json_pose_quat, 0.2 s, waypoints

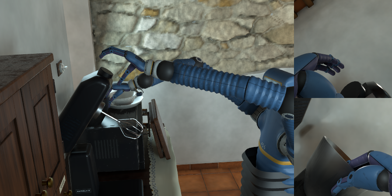R 942 -17 369, 57 1 -82, 82 1 57, 0, tips 15 36 143, 23 50 142, 6 51 142, -10 54 137. L 881 279 626, 89 -20 -41, -42 0 -91, 116, tips 15 27 138, 23 -111 142, 6 -111 142, -11 -112 137. Camera 750 1603 932, -1 -95 -32, -100 3 -5
{"right": {"position": [0.942, -0.017, 0.369], "rotation": [0.211, 0.671, 0.678, 0.214], "gripper": 0.000, "thumb": [0.015, 0.036, 0.143], "index": [0.023, 0.050, 0.142], "middle": [0.006, 0.051, 0.142], "ring": [-0.010, 0.054, 0.137]}, "left": {"position": [0.881, 0.279, 0.626], "rotation": [0.319, -0.554, 0.631, -0.440], "gripper": 0.116, "thumb": [0.015, 0.027, 0.138], "index": [0.023, -0.111, 0.142], "middle": [0.006, -0.111, 0.142], "ring": [-0.011, -0.112, 0.137]}}

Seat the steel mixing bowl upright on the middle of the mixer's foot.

{"right": {"position": [0.942, -0.017, 0.384], "rotation": [0.210, 0.665, 0.683, 0.217], "thumb": [0.017, 0.061, 0.139], "index": [0.020, 0.035, 0.136], "middle": [0.005, 0.042, 0.138], "ring": [-0.010, 0.053, 0.136]}, "left": {"thumb": [0.015, 0.026, 0.139], "ring": [-0.011, -0.111, 0.137]}}
